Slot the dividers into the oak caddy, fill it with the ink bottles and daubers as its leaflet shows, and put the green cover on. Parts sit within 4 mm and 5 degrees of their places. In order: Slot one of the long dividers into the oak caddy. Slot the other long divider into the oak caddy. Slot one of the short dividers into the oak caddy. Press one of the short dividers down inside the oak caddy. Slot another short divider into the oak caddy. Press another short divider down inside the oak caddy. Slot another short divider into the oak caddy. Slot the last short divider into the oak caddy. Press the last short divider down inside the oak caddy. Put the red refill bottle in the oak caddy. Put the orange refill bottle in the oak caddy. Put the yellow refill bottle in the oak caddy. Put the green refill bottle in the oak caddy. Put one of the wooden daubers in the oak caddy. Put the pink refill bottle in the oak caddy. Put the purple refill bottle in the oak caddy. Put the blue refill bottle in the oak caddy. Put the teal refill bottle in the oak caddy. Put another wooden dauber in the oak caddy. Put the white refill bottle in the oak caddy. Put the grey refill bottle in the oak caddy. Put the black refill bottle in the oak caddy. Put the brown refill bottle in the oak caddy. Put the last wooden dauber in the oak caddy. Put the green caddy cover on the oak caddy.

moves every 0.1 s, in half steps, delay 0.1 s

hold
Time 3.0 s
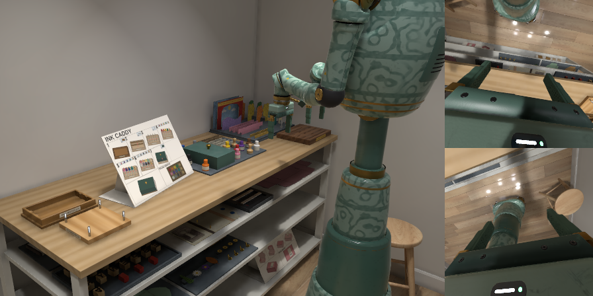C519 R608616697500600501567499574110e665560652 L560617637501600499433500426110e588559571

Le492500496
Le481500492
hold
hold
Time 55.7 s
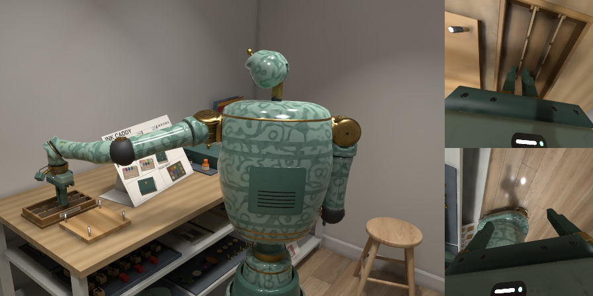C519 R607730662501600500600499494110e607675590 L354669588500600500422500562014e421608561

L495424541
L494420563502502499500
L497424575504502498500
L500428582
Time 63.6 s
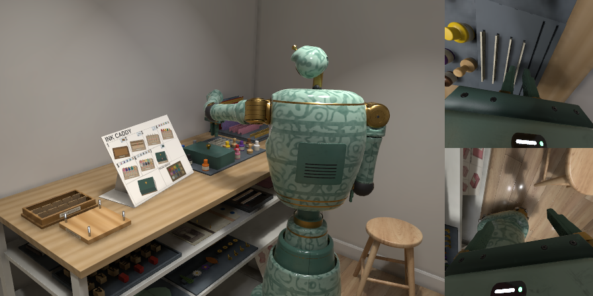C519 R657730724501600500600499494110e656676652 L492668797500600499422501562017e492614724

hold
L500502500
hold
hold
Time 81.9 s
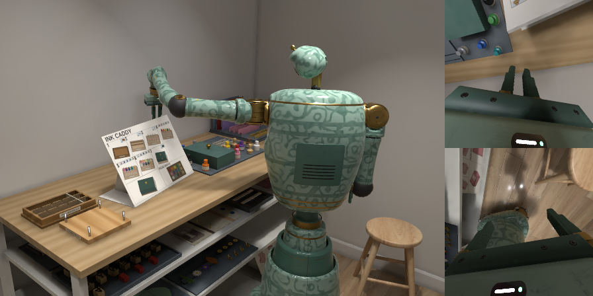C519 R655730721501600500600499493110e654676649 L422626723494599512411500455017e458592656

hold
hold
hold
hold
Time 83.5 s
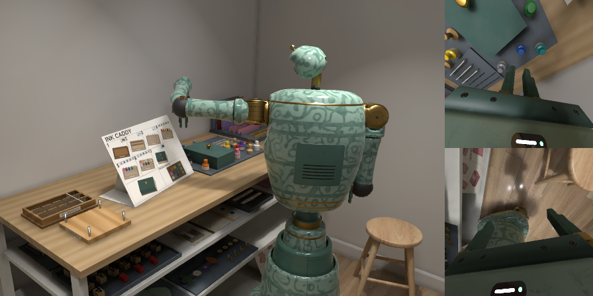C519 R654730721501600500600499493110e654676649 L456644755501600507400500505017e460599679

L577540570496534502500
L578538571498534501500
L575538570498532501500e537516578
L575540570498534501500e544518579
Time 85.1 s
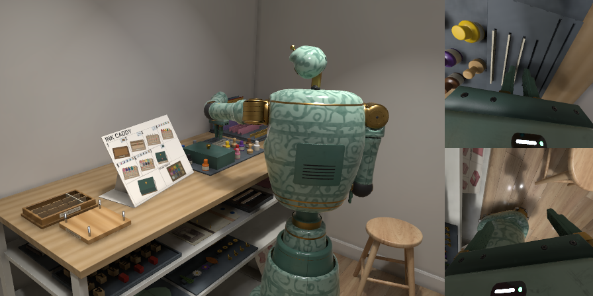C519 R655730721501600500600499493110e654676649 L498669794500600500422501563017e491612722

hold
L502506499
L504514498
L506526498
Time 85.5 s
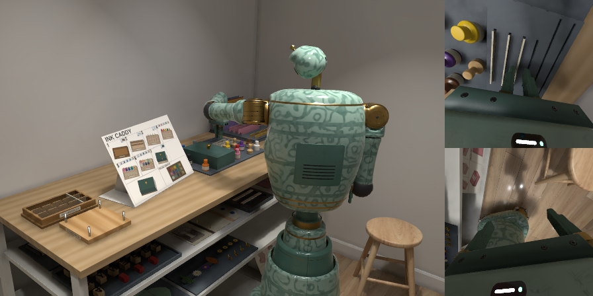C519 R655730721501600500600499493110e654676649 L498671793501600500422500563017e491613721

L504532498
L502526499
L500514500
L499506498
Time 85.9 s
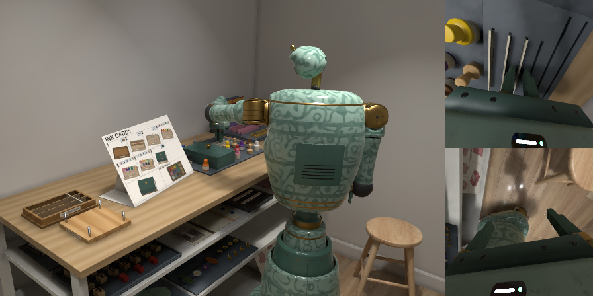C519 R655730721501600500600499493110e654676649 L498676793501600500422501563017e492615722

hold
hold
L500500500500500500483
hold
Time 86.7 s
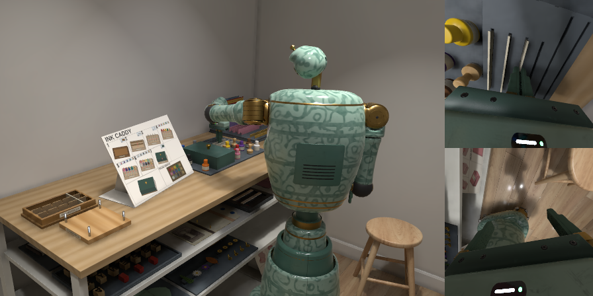C519 R654730721501600500600499493110e654676649 L498677793501600500422501563002e492616722

L499478498
L497462497
L492448492500498500500
L478440474500492500500
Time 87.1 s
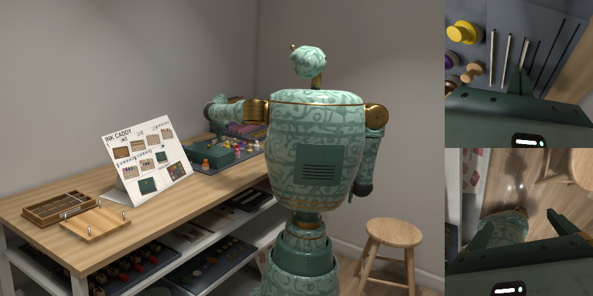C519 R654730721501600500600499493110e654676649 L498671793501600500422500563002e491614721

L460438456502488499500
L443444442501486497500
L435450434501484497500
L432456431501482497500
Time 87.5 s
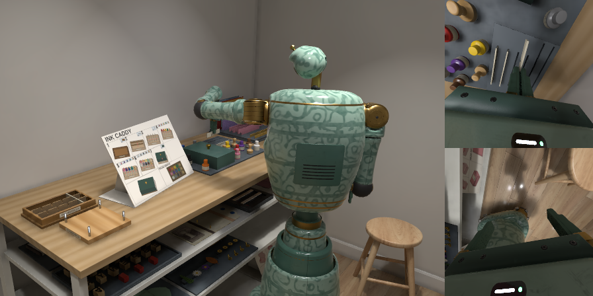C519 R654730721501600500600499493110e654676649 L487657782501600503416499554002e476607709

L431458429501482497500
L429462430499482498500
L427462431499482498500
L426462432501482497500
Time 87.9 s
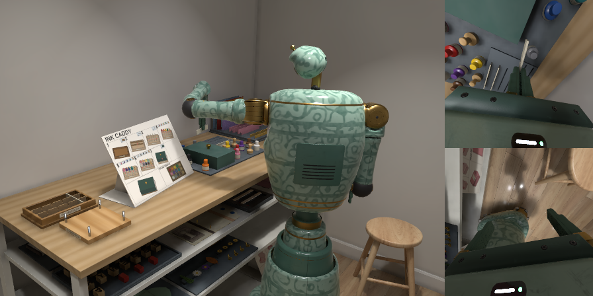C519 R654730721501600500600499493110e654676649 L472649767502600504409500542002e465603693

L424460432502482499500
L426460433500482500500
L425460434500480500500
L425460434500480500500
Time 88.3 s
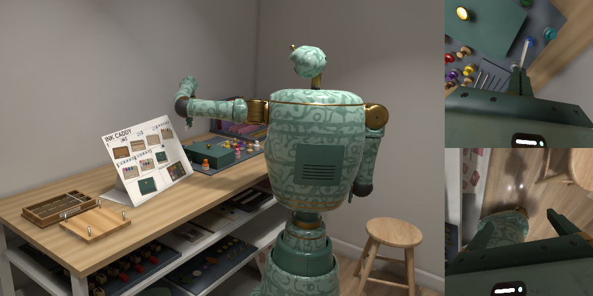C519 R654730721501600500600499493110e654676649 L457641755502600505405500531002e461599682

L426462433500480500500
L426464432500478500500
L427466431500478500500
L430468427502478499500
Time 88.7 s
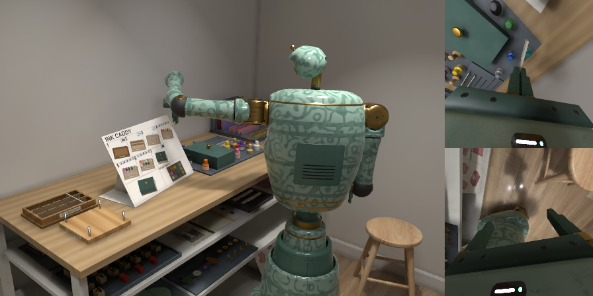C519 R654730721501600500600499493110e654676649 L441633740501600506401500516002e458595670

L431472425502476499500
L434478419503474501500e498496444
L437484418503474501500e501496445
L446488423503476501500e502494449
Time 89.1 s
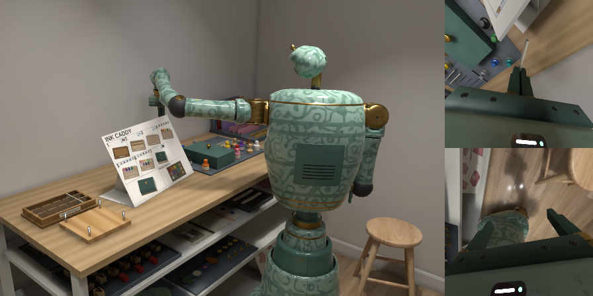C519 R654730721501600500600499493110e654675649 L425628722500600509400500495002e458593655

L453492429503478501500
L463494442503482501500
L472496455500486500500
L481498471500490500500
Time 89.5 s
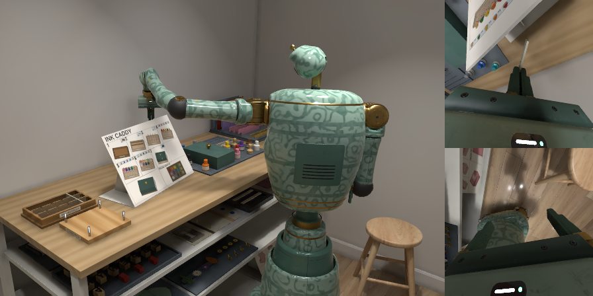C519 R654730721501600500600499493110e654675649 L417626709498599510402500481002e458592647

L488498481500494500500
hold
hold
hold
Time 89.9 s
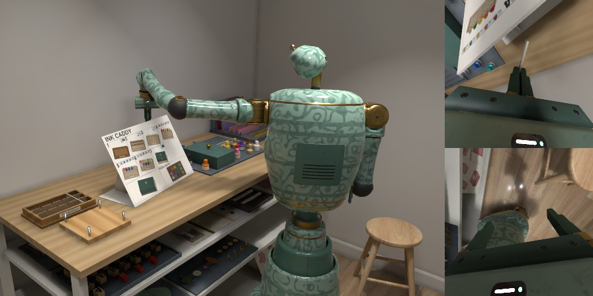C519 R654730721501600500600499493110e654675649 L415626706498599510402500479002e459592646

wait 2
B498502500
B493505500
B488508500
L498500494 B484512500
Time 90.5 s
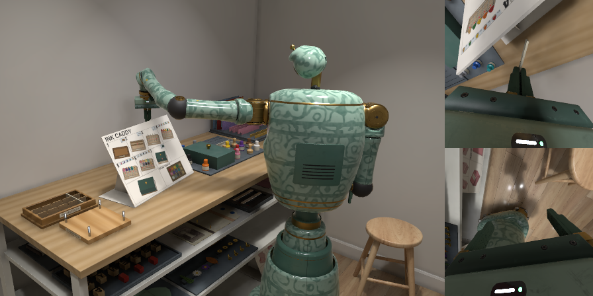C519 R654731720501600500600499493110e653675648 L414626706498599510402500479002e458592645

B480516500
B475518499
B471521499
B469523500
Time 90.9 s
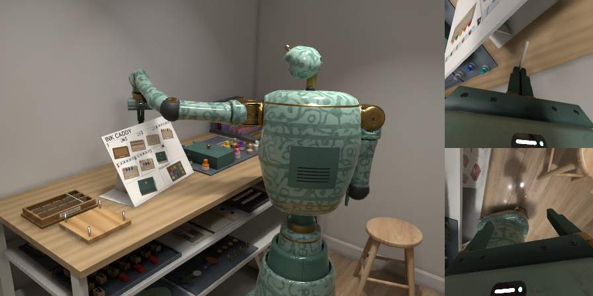C519 R646731710501600500600499493110e643675636 L406626696498599510402500479002e448592634

B467525500
B464527499
B463528499
B463527500
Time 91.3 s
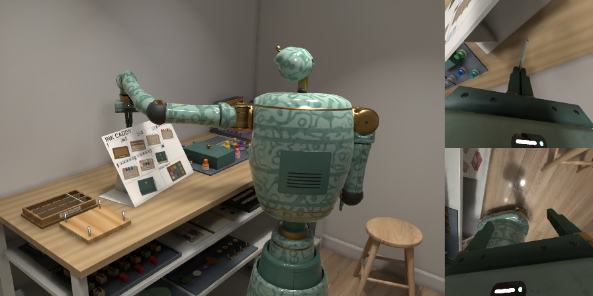C519 R635731698501600500600499493110e634675626 L396626684498599510402500479002e439592623

B462527500
B464527500
B466526500
B468524499
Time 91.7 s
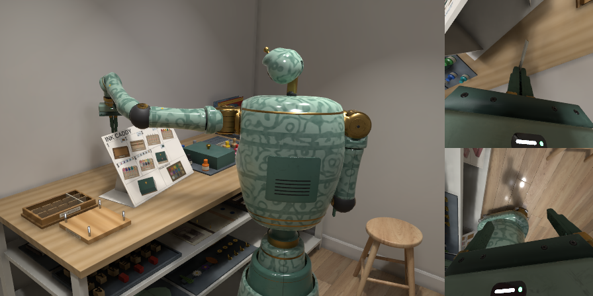C519 R623730682501600500600499493110e622675610 L383626669498599510402500479002e427592608

B471521499
B474519500
B478517500
B481514500
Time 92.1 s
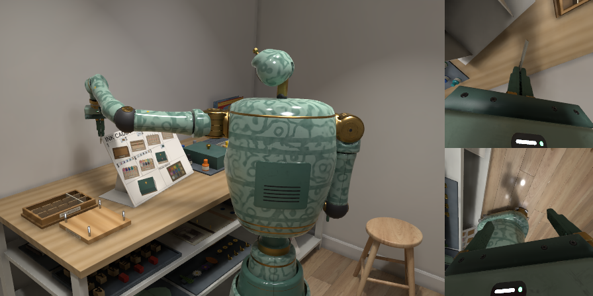C519 R612730669501600500600499493110e610675596 L372626656498599510402500479002e414592594

B486510500
B491506500
hold
hold
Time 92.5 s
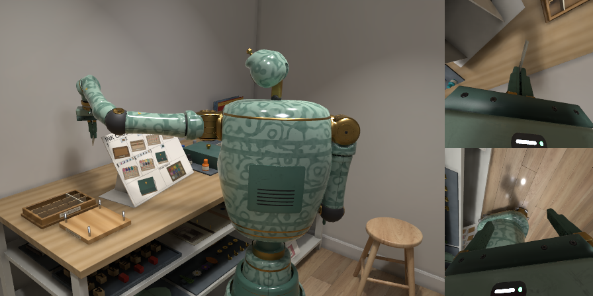C519 R607730664501600500600499493110e607675592 L368626650498599510402500479002e411592590

hold
hold
hold
L499500492500498500500
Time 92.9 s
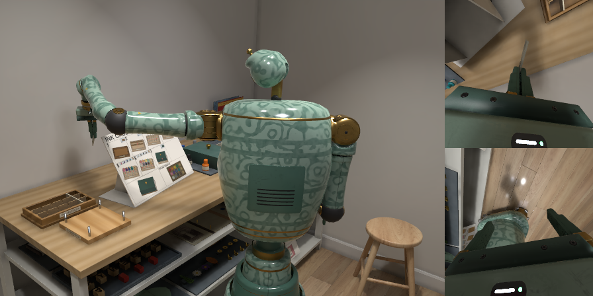C519 R607730664501600500600499493110e607675592 L368626651498599510402500479002e411592590

L498502479500494500500
L494506459500486500500
L490510441497480499500
L483522425497476499500
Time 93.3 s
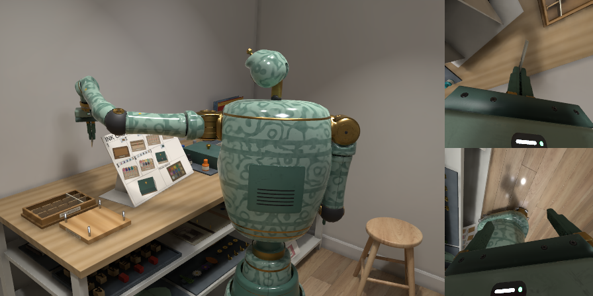C519 R608730664501600500600499493110e607675592 L367627646497599510403500474002e412591586

L479536415495472498500e517508447
L477548410495468498500e515514452
L475554411494466496500e515514459
L476558413494468496500e517516462
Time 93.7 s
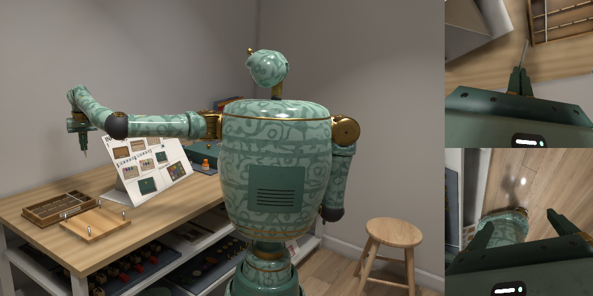C519 R608730664501600500600499493110e607675592 L362636626497600506412500452002e416593573

L477560414495470498500e513518469
L477558414497470497500e515520470
L478556414497468497500e511520476
L480556424495472498500e512522482
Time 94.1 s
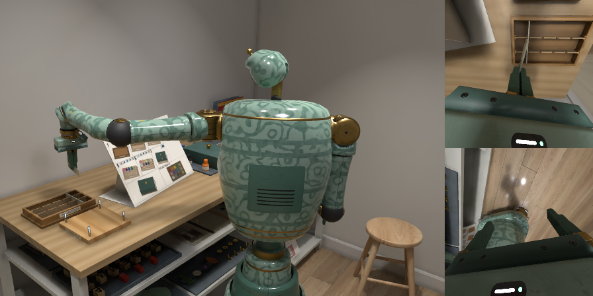C519 R608730664501600500600499493110e607675592 L358648610499600502424501435002e418596568

L484558437496478500500
L489554459497486499500
L494548476500492500500
L498536490
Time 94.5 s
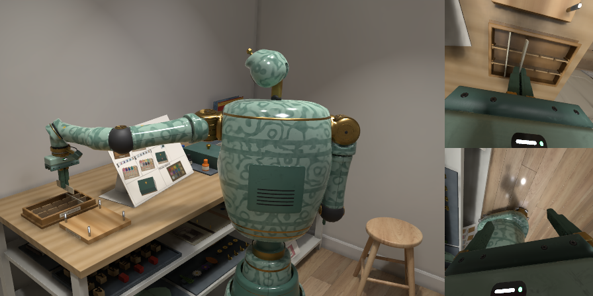C519 R608730664501600500600499493110e607675592 L354661596501600500436500423002e419602566

L501522497500498500500
L500510500
hold
hold
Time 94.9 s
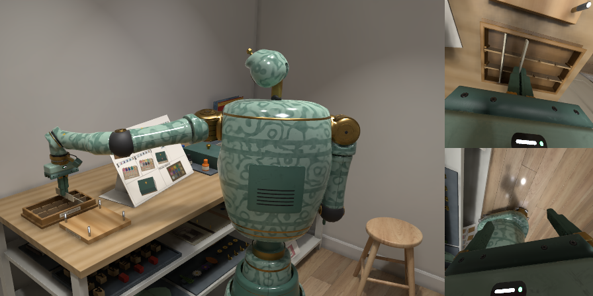C519 R608730664501600500600499493110e607675592 L354666595500600500438500422002e419603566

hold
L499506498
L497516499
L497522499
L500526500
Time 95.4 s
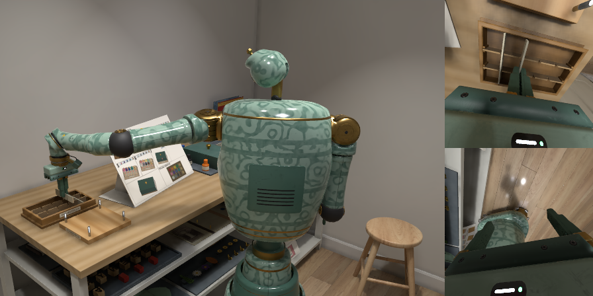C519 R608730664501600500600499493110e607675592 L353668595501600500438500422002e419605567

L500528500501500502500
L500528500
L498528501
L498522501
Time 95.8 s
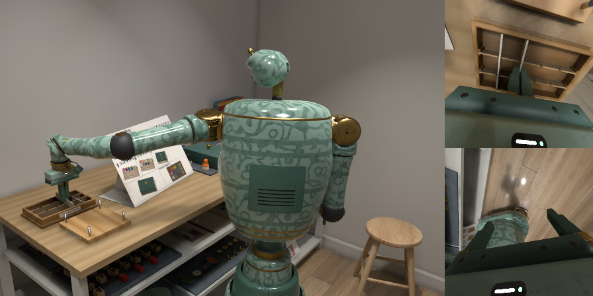C519 R608730664501600500600499493110e607675592 L354674595500600500438500422002e419607568

hold
hold
hold
L498506501
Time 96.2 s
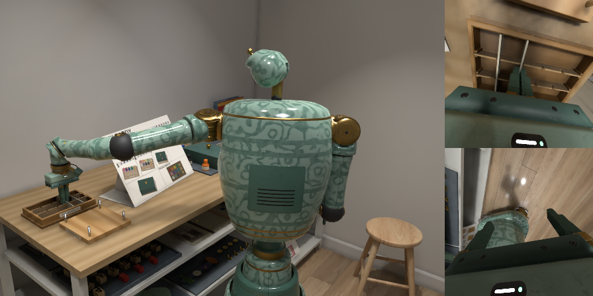C519 R608730664501600500600499493110e607675592 L354675595501600499438500422002e419607568

L498506501503500501512
hold
hold
hold
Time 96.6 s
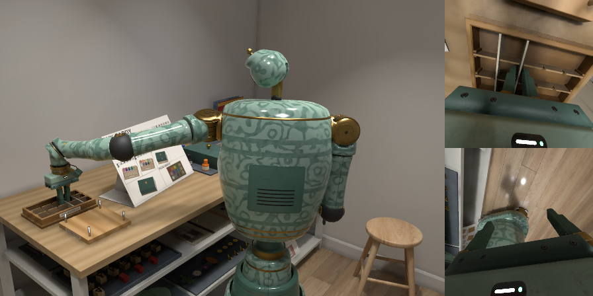C519 R607730664501600500600499493110e607675592 L353676595501600500438500422014e419608568

L500496500
L500488500
L500478500e504494494
L500468500e502490495
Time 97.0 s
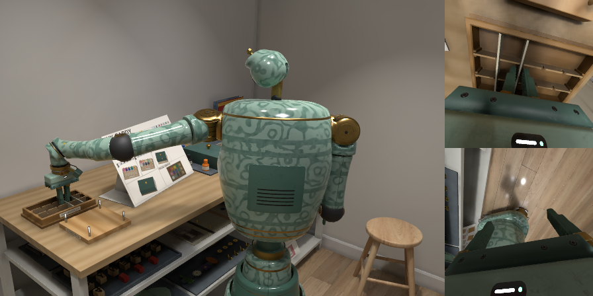C519 R607730664501600500600499493110e607675592 L353674595500600500437500422014e419607568

L495464504e497488503
L486472519
L477488534
L474498537
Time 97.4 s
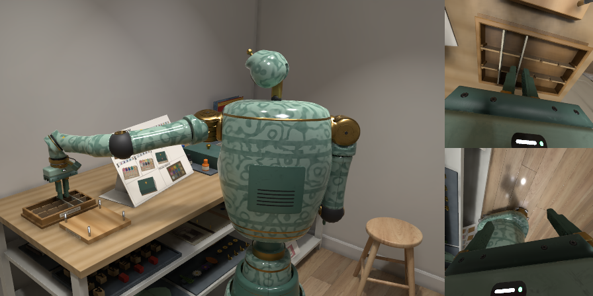C519 R608730664501600500600499493110e606676592 L351668598500600500437500422014e417605572

L478504529
L486512517
L492518508
L499518503
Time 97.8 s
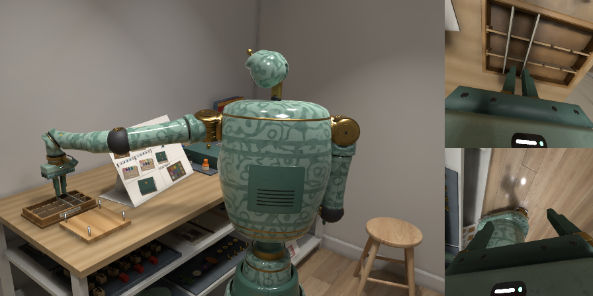C519 R608730664501600500600499493110e606676592 L347670603501600500438500422014e414606579

L500514500
L500508500
hold
hold
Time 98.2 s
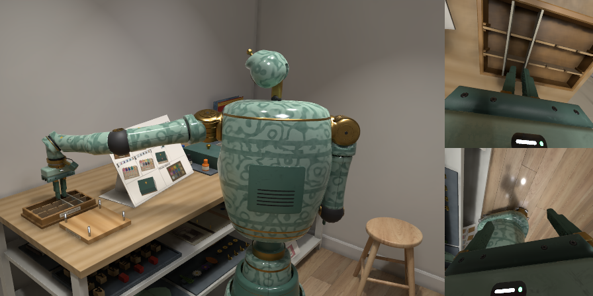C519 R608730664501600500600499493110e606676592 L347672604500600500438500422014e414607580

hold
L500492500
L501478502
L501456508501506502500
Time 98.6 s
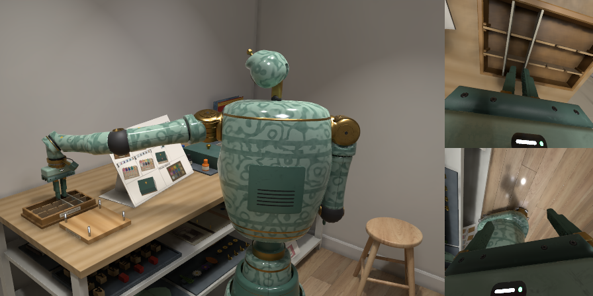C519 R607730664501600500600499493110e606676592 L347671604500600500438500422014e414606579

L501440517504512505503
L499432533508520508500
L500430546508528509500
L504434555511532511500
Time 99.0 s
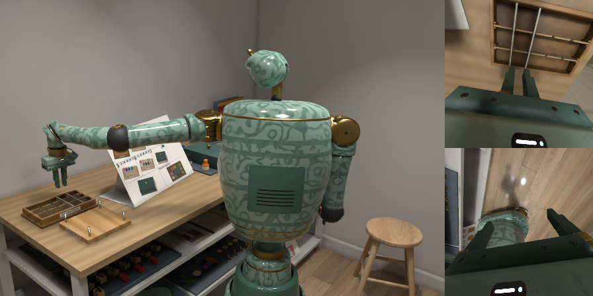C519 R608730664501600500600499493110e606676592 L347658609496600504429500429017e415601577

L505440559514534512500e502500495
L510444559515534511500
L513446562517532510500
L519448564517530508500
